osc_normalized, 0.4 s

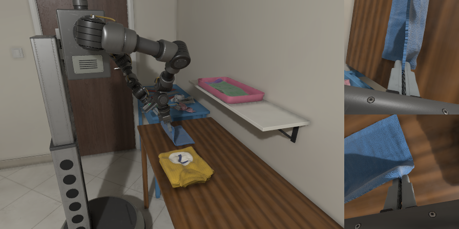R 458 -50 112, 28 2 -96, -21 -97 -8, 4. L 469 164 115, 57 -33 -75, -78 7 -62, 3. Base. Camera 19 -1168 699, 35 86 -38, 93 -37 1

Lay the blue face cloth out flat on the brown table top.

[-0.176, 0.014, -0.167, -0.020, 0.002, 0.050, 0.93, -0.188, 0.015, -0.188, -0.003, -0.099, 0.010, 0.94, 0.000, 0.000, 0.000]
